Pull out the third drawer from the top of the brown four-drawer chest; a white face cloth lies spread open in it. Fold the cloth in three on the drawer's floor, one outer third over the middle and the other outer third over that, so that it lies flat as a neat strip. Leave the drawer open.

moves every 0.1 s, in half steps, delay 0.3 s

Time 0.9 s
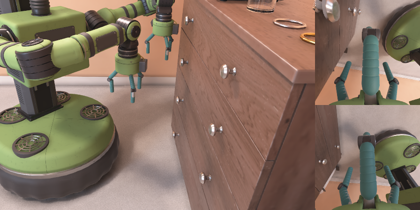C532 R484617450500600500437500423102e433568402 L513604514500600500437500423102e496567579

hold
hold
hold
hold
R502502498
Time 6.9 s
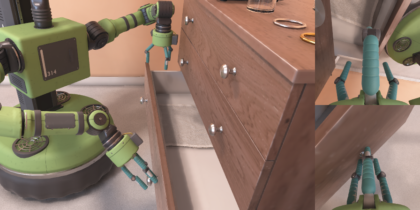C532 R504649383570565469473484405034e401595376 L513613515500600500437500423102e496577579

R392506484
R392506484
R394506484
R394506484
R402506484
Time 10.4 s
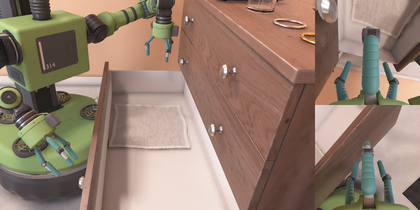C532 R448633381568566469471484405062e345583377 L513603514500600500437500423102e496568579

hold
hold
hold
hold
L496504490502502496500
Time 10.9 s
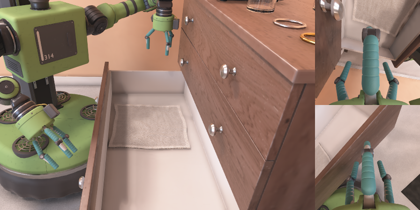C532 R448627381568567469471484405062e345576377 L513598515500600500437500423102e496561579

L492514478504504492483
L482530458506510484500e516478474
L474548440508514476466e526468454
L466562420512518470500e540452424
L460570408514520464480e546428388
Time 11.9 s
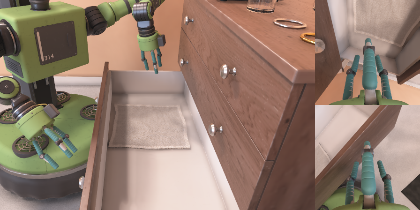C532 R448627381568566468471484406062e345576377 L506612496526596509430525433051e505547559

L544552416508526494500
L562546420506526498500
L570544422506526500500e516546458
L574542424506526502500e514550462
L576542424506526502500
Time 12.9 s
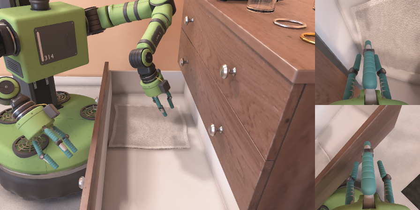C532 R448627381568567468471484405062e345576377 L520637458543590507415543470040e512554515

L562534440504522500500e488532448
L548524456504516500500e490526462
L534514470502512500500
L520506484
hold
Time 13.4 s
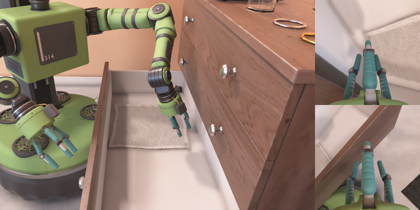C532 R448627381568567468471484405062e345576377 L535646442542591504410542490040e510563502

hold
hold
hold
hold
L500506500
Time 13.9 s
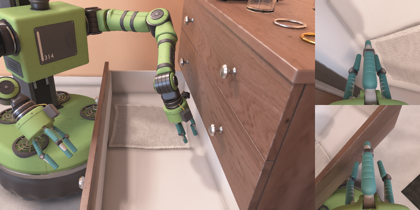C532 R448627381568567469471484405062e345576377 L539648438542591502409542495040e510566499

L500516500
L500532498
L500544498
L500548498
L500542500e502540498
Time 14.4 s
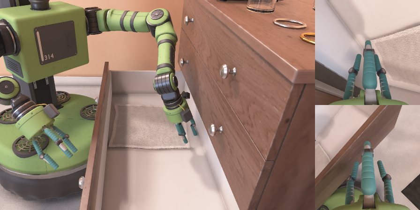C532 R448627381568566468471484405062e345576377 L540649438542591502409542495040e510566499

L500530500e502532502
L500518500e502522504
L500508500
hold
hold
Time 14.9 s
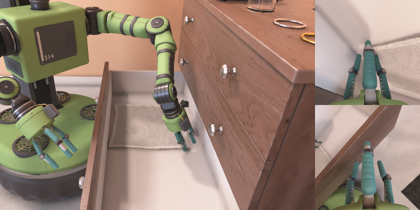C532 R448627381568567469471484405062e345576377 L539658438542591502409542495040e510574498

L498504504
L496504508500500500491
L494506512
L494506512500500500483
L494506510
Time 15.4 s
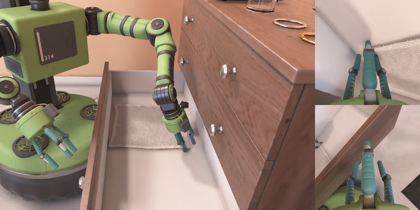C532 R448627381568566468471484405062e345576377 L539659438542591502410542495040e510574498

L496504510500500500492
L494506510
L496504508500500500486
hold
L498504504
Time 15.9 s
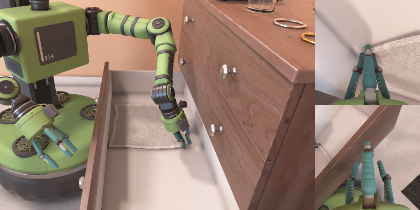C532 R448627381568566468471484405062e345576377 L538659440542591502410542495014e510574500

hold
hold
hold
L498496504
L494488506500498502500
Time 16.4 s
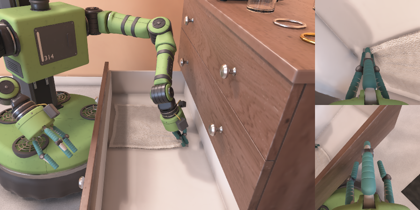C532 R448627381568566468471484405062e345576377 L538660441542591502410543495004e511574501

L488474512498494502500
L482462516496490502500
L474452528494484504500
L462448538492480506500
L454450552490478506500e512458556
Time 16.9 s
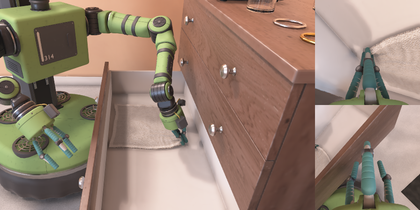C532 R448627381568567469471484405062e345576377 L536658442542591502409542494004e511573502

L448458564490476506500e510460560
L452470578490472506500e510470570
L464482586490470508500
L486494588490472508500
L510504586492476506500
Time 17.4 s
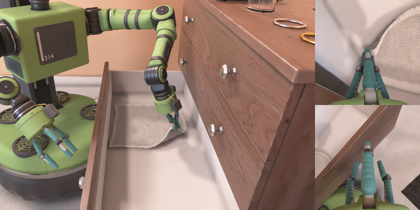C532 R448627381568566469471484405062e345576377 L528647451539592502410538478004e514564513

L536514576494482504500
L552520566496486504500
L560526552
L560530542498494502500e498528546
L546532528e500532528
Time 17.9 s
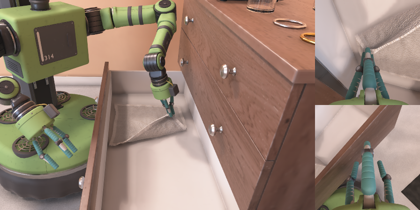C532 R448627381568566469471484405062e345576377 L526646470534594502415532458004e516563532

L530532518e500524518
L510526506
L500526504
L494522500
L492514498500500504532
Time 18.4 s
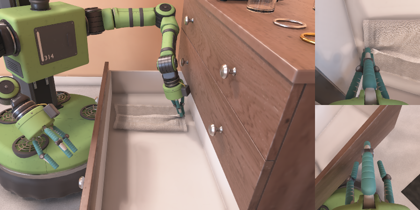C532 R448627381568566468471484405062e345576377 L537652478533594501416530455004e515569541

hold
L496502498
hold
hold
hold
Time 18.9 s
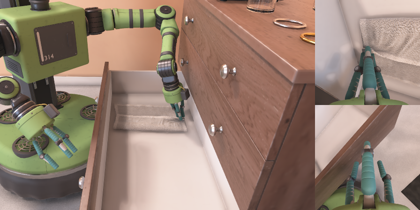C532 R448627381568566468471484405062e345576377 L536656479532595502416529454020e516571540

L498494502
L498486504
L496474510500500498500
L496468518500502498500
L496464532504508496500
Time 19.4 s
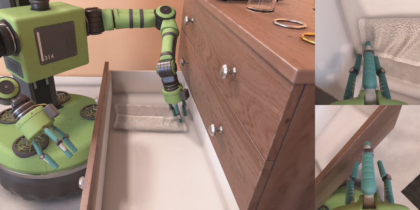C532 R448627381568566468471484405062e345576377 L536656479532595502416529454036e516571540

L496464548506514496500
L494472564510522492500
L496482576514528490503e476512580
L498494582516532488500
L500502586516534488500
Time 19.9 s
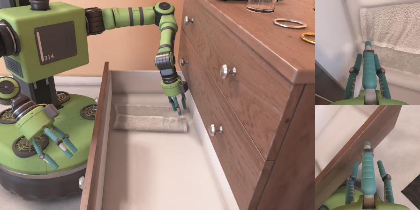C532 R448627381568566469471484405062e345576377 L535648485535594502414532460036e513568551

L498506580516532488500
L498506568514528490500e464528570
L498506548510520492500
L500504534506512494500
hold
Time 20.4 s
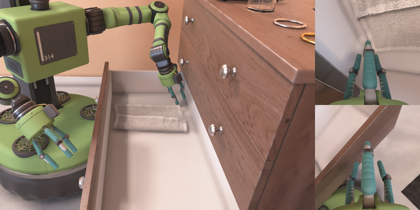C532 R448627381568566469471484405062e345576377 L535647502543590503411543484039e507571566

hold
L500502500
hold
hold
L500508500
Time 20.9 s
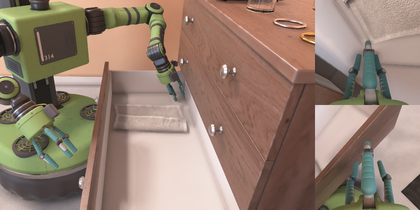C532 R448627381568567468471484405062e345576377 L534647509547588502412547494039e502575573

L498518500
L498534500500502500500
L498542500
L498546500
L498540500
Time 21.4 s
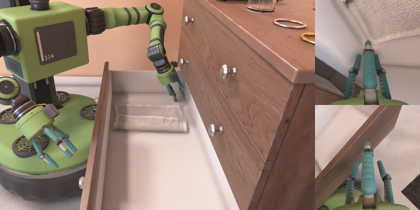C532 R448627381568567469471484405062e345576377 L534649509547588503412547494039e503575573

L498530500
L500518500
L500508500
hold
hold
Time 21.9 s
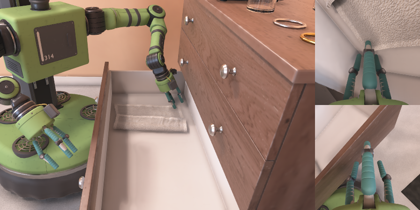C532 R448627381568567469471484405062e345576377 L534658509547588502412547495039e504577570

hold
L498504498
L496506494502500500492
L496506490
L496506490500500502484
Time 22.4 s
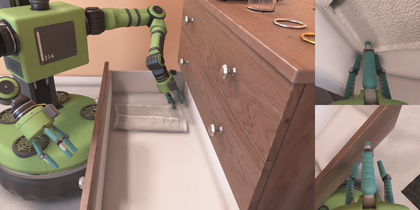C532 R448627381568566468471484405062e345576377 L534659509547588502412547495039e505577570

L496506492
L496506492500500500492
L496506490
L498506492502500500493
L498506494500500500493
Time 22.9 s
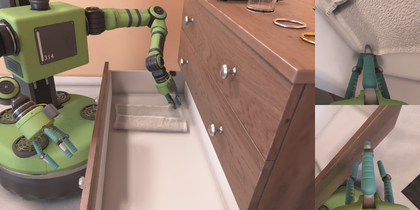C532 R448627381568566468471484405062e345576377 L533659507547588502412547495022e506577568

L498504496
L498504498500500500495
L498504498
hold
hold
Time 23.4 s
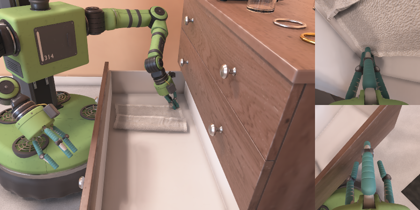C532 R448627381568566468471484405062e345576377 L533660505547588502412548495007e507577566

L498498498500498502500
L496490494498496504500
L494476486496492506500
L494460478496488508500
L492446464494482512500
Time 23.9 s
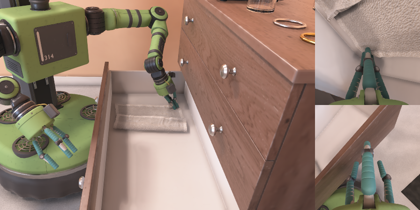C532 R448627381568566468471484405062e345576377 L533660505547588503412547495005e507577566

L490442450492478514500
L492444434488474518500
L494454424488470518500
L504468414488468520500
L512484408488470518500e526482418
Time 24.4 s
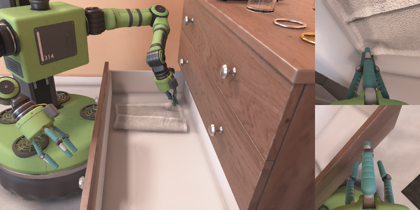C532 R448627381568566468471484405062e345576377 L531651499540591503410540483005e509575563

L522502410488474516500
L526516416490480512500
L526528428494486508500
L522536440
L516538456
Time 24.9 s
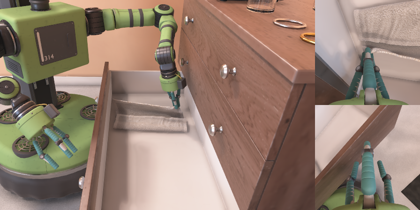C532 R448627381568567468471484405062e345577377 L532645481526596503412525460004e514571546

L514536472
L508530486500500506500
L506524496500498506532
hold
hold
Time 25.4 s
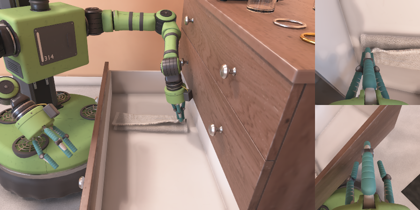C532 R448627381568566468471484405062e345577377 L536651467525597501414523454004e516574533

hold
hold
hold
hold
L504496502
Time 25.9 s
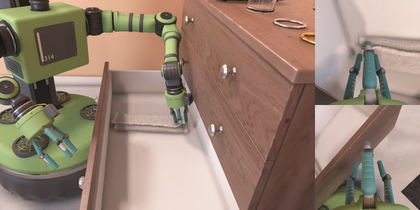C532 R448627381568566468471484405062e345577377 L536654466524597500414522454037e516575532

L502488498
L498476496
L492462496502500506500
L476456506502498508500
L452462522504498514500
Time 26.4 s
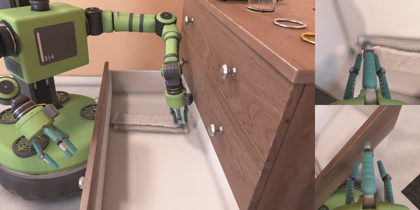C532 R448627381568567468471484405062e345577377 L536654466524597501414521454037e516575532

L426478542504496518500e496482538
Re500496500 L410488556504496520500
L398496568506496522500e494498556
L392500572506496524500e490506560
Re500500502 L390506574506494526500e488512560
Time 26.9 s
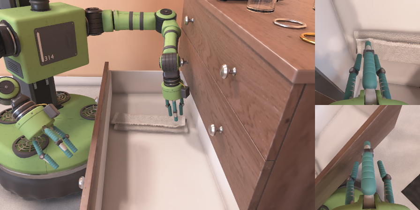C532 R448627381568567469471484405062e345577377 L528646469517599503413516453037e516572535

L390510574506494526503e488510560
Re500496500 L390508574506494526500
L390512574506496526500e484514556
L400512566506496524500e486514548
L414508556506496520500e488508540
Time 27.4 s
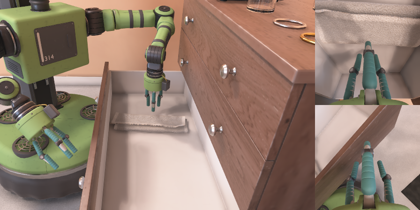C532 R448627381568566469471484405062e345576377 L505646484499600507413503450038e514572548

L436508542504496516500e490508528
L458504528502498510500
L480500514
L492500506
hold
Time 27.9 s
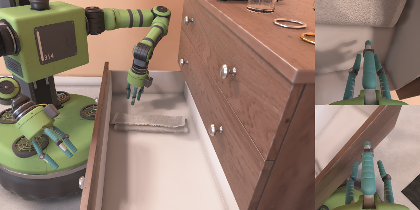C532 R448627381568567469471484405062e345576377 L484649498483598510416491447040e511575558

hold
L500500500
L500498500
L502490500
L506478500498500498521
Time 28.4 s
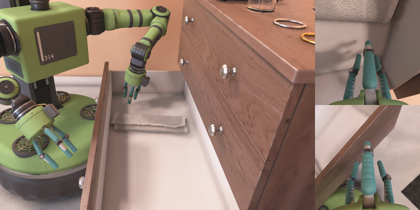C532 R448627381568566468471484405062e345576377 L481649500481598510416489447040e510575560

L512454498496500494500
L516432498496500490540
L522410496494500488529
L524400496494500488526
L524402498494502488500
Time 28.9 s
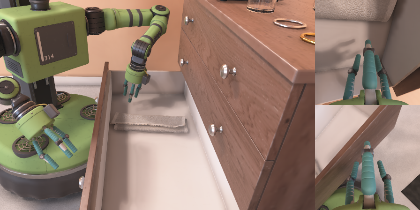C532 R448627381568567468471484405062e345576377 L482645500482598509416489447052e509574561

L522412498494502488500
L518434498
L512456498498500494500
L506478500
hold
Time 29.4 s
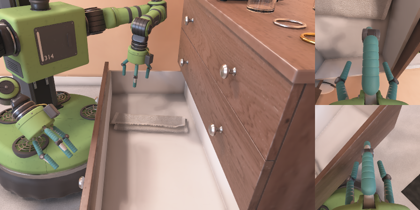C532 R448627381568566468471484405062e345576377 L487624500491600504415495448101e507568565

L500498500
hold
hold
hold
hold
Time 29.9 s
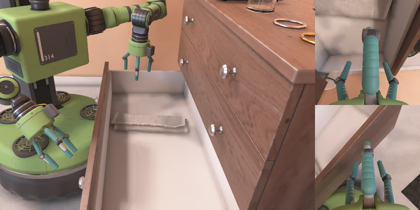C532 R448627381568567468471484405062e345576377 L489619499494600504415497448101e507566566

hold
hold
hold
hold
hold
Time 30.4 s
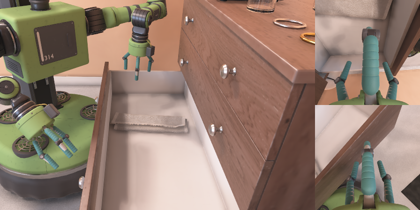C532 R448627381568566468471484405062e345576377 L489619499494600504415497448101e507566566

hold
hold
hold
hold
hold
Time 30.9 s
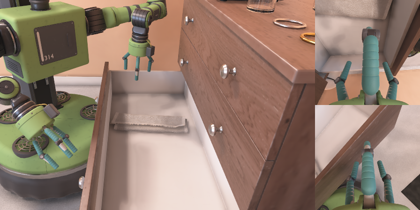C532 R448627381568566468471484405062e345576377 L489619499494600504415497448101e507566566

hold
hold
hold
hold
hold
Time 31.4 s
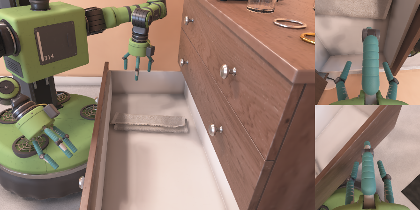C532 R448627381568567468471484405062e345576377 L489619499494600504415497448101e507566566

done
